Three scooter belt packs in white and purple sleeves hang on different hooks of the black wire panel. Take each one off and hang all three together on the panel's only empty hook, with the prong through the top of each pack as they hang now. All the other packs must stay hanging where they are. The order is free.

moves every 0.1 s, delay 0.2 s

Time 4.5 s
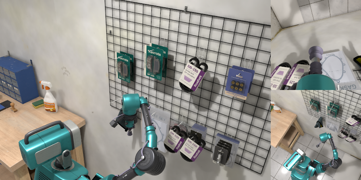C530 R493697485500600500420500561040e513680424

hold
R504497502502502501500
R509493505506504503500
R515488507510507504500
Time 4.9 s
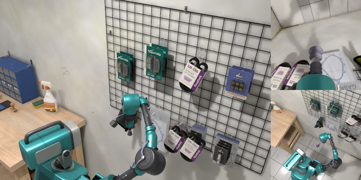C530 R493697485500600500421500561040e513680424

R520484509513509505500e508510496
R523482509514511506500
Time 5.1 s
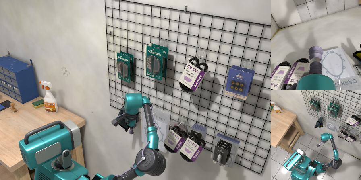C530 R495695487497600506423494564040e513681424

R524481510513511506500
R523479509513511506500
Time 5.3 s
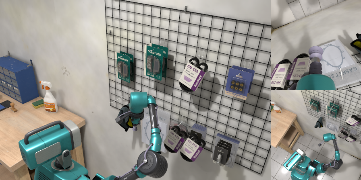C530 R500691489494598517429484568040e515683423

R523478508514511506500
R523477506514512505500
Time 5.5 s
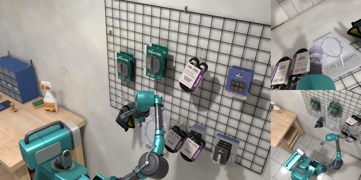C530 R505687491491596527436474572040e516684422

R523476505513512505500e502503499
R521475505513512505500
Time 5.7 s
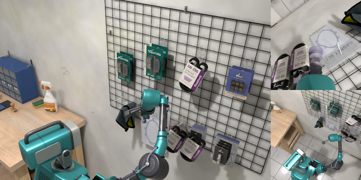C530 R511682492490592538444463574040e516684421

R521476504513512505500
R520474501514512504500
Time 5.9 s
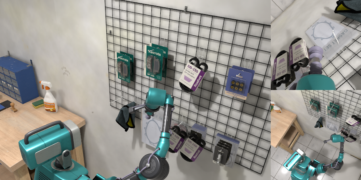C530 R516676493490587547452454575040e517685421

R519474500513513504500e500501500
R518474499513513504500e500501500
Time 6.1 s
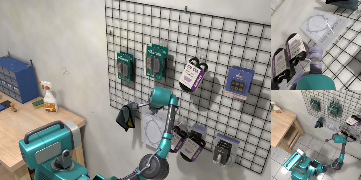C530 R520671494492582557461445574040e517685421

R517475499513513504500e500501499
R516473497514513503500e500500498
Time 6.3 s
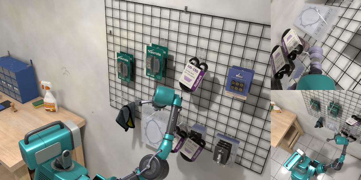C530 R524665494495576565470437571040e517685421

R515474496514512503500e501501499
R514475495513512503500e501501499
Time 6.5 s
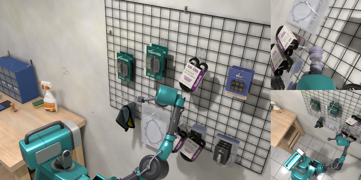C530 R528659493500568573479429567040e516685421

R513476495513513503500e501501498
R512476494513513503500e500501497
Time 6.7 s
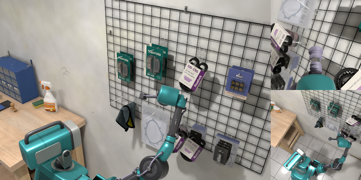C530 R531653492505561579486422561040e517685420

R512477494514512503500e501501497
R511477493514512503500e501502497
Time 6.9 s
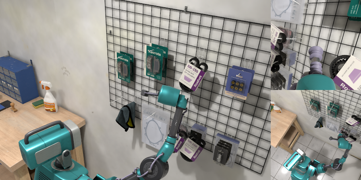C530 R534648491512553584494416554040e517685420

R511477493514513503500e501501498
R511478494514513503500
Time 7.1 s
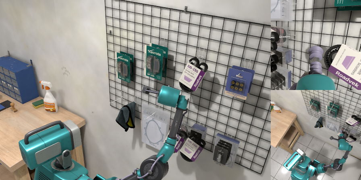C530 R537643489519544588501411545040e517685420

R511479494513512503500
R511479493513512503500e499500498
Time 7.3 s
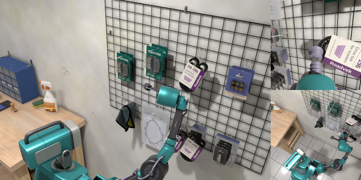C530 R539638488527535590507406535040e517685419

R510479494514512503500e500500500
R511481495514512503500e501501502
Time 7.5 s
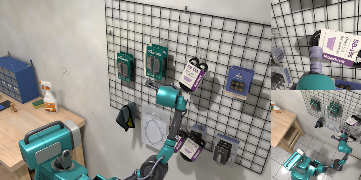C530 R542633486534527590512404525040e517685418

R511481495514512503500
R511484497513511503500
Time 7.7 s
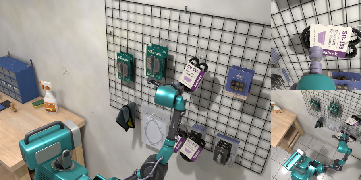C530 R544629485542518589516402513040e516685419

R509487498510508502500
R506492499506505502500
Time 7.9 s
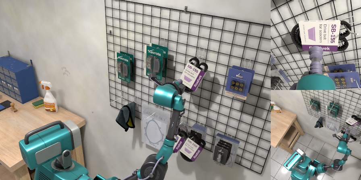C530 R546625484549510586519402501040e516685419

hold
hold
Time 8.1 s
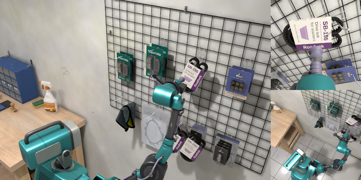C530 R548622484553506584520402494040e516684419

R501500501500500499460
R507499509500501499500
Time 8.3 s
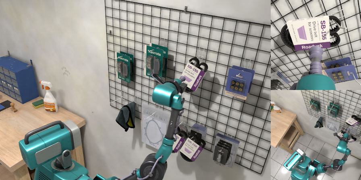C530 R549622484554505584521403492040e516684419

R514499519500502500500
R519499527500502500500
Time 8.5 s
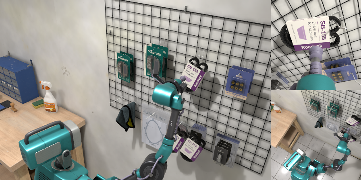C530 R549622484555505584520402492040e516684419

R521498529500502500500
R519498526
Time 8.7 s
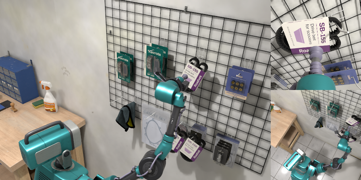C530 R553621489556505583520402492000e515683422

R515499522
R511500516501501499500
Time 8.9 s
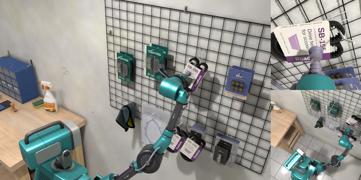C530 R558621495557505582521402492000e513680428

R508501511
hold
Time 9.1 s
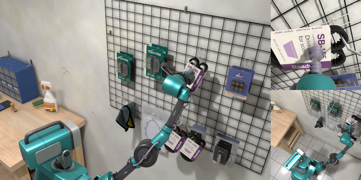C530 R561621500557505582520402492000e510678434

R501500501
hold
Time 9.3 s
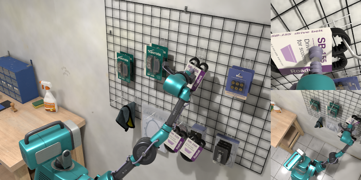C530 R562621502557504582520402491000e509678436

hold
R499496499
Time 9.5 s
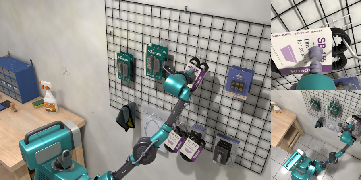C530 R562621502557504582520402491000e509677436

R497492496
R490492489
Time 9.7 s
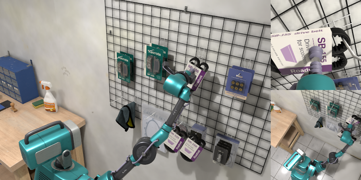C530 R562621502557504582520402491000e509677436

R485496481
R484497476
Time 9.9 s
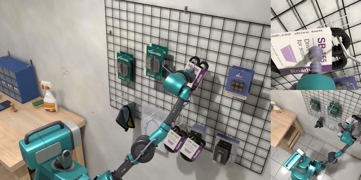C530 R561619501557504582520402491000e507676437

R483495476
R481493476
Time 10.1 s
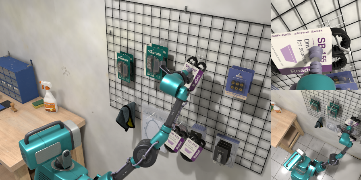C530 R558618496558504582519402491000e509677433

R479496477
R472507488e510511486
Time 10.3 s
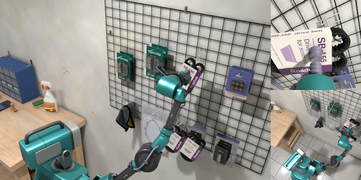C530 R554617491558504582519402491000e511678428

R464519502499500501500e515518493
R462527515e514518499
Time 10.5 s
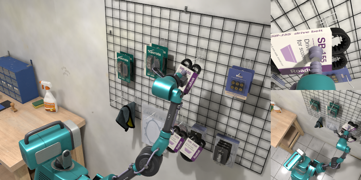C530 R548617486558504582519402491000e512679424

R462529521
R464532525
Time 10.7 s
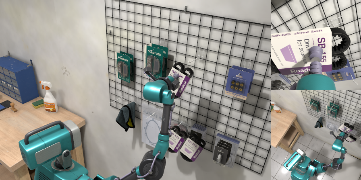C530 R540622487558504581520402491000e515683422

R464532525499499500500
R465532526
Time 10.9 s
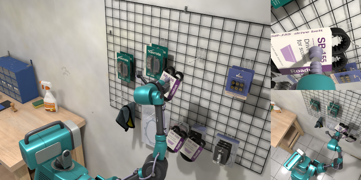C530 R532629493558504581520402491000e517686422

R466532526499500500500
R466533526
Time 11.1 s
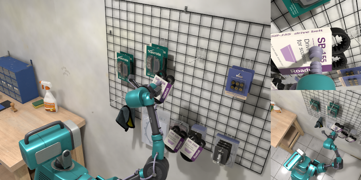C530 R524636498558505582520402492000e519688422

R466533525499500500500
R466533525
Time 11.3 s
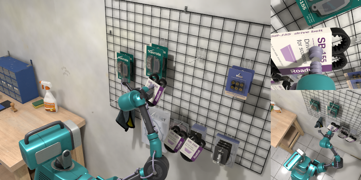C530 R517643504558505581520402492000e519689424

R467533525
R467534525
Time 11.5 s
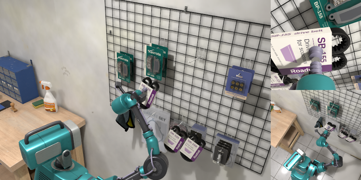C530 R509650510558505581519402492000e519689428

R467534525
R467534525
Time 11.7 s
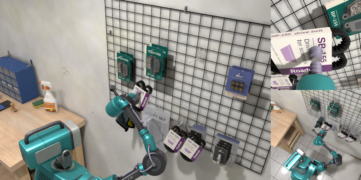C530 R502658515558505581519402493000e518689432

R467534524e487495528
R468535524e484493527
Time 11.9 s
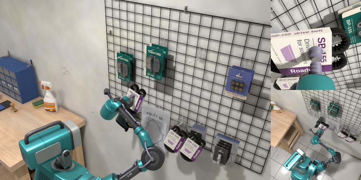C530 R495665521558505581520402493000e517689438

R468535523e483496530
R468536524499500500500
